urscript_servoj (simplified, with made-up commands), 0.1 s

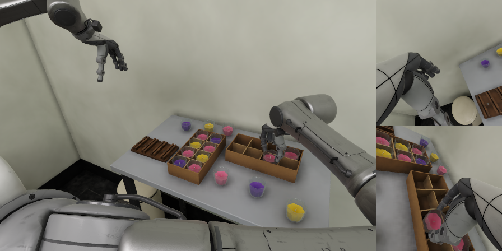R joints 36 76 -33 106 84 -56 -3, 639 -409 867, 0 0 -100, 80 59 0, 30, tips 13 17 134, 17 78 136, 7 48 68, -11 46 61. L joints 103 62 -72 97 -99 81 -121, 631 133 1114, 0 0 -100, -100 0 0, 104, tips 9 10 133, 25 -112 135, 6 -113 135, -11 -113 131. Torso joints 625. Base. Camera 13 -375 1339, 80 31 -52, 33 -94 -6
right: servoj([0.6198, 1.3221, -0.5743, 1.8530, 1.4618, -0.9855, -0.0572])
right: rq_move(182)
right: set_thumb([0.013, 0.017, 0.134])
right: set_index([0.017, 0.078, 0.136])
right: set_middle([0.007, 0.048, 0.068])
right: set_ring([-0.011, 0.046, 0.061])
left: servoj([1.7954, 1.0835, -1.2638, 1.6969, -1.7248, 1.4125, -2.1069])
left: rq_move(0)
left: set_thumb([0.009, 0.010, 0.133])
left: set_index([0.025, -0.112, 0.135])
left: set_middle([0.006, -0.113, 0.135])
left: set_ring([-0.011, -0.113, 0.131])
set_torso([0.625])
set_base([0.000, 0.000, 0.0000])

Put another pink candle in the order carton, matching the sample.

right: servoj([0.6165, 1.3186, -0.5765, 1.8519, 1.4552, -0.9810, -0.0579])
right: rq_move(220)
right: set_thumb([0.012, 0.025, 0.133])
right: set_index([0.018, 0.071, 0.134])
right: set_middle([0.007, 0.048, 0.069])
right: set_ring([-0.011, 0.046, 0.062])
set_base([0.000, 0.000, -0.0001])
